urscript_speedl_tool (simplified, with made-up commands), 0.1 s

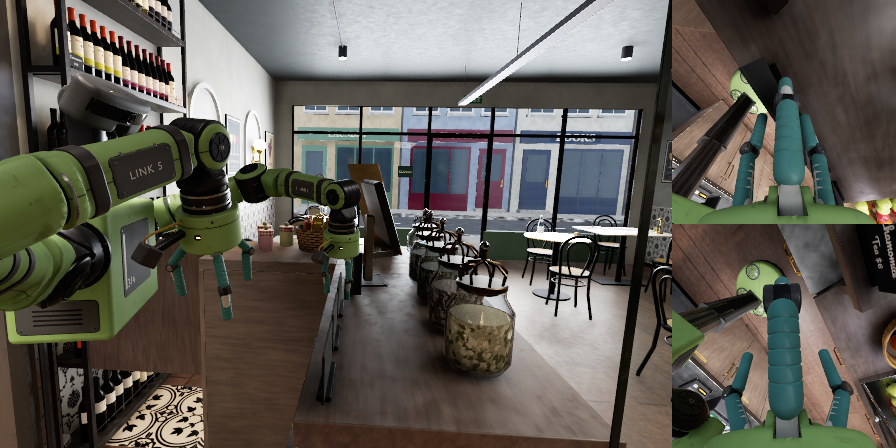R -171 191 547, 1 96 27, 100 0 -6, 102. L 17 279 868, 0 99 14, 100 0 -7, 51. Camera 329, 0 14 99, 100 -2 0

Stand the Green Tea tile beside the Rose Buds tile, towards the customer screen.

right: speedl(in_tool([0.000, 0.000, 0.000, 0.00, 0.00, 0.00]), a=5)
right: rq_move(0)
left: speedl(in_tool([0.013, -0.001, -0.094, 0.00, 0.00, 0.00]), a=5)
left: rq_move(96)
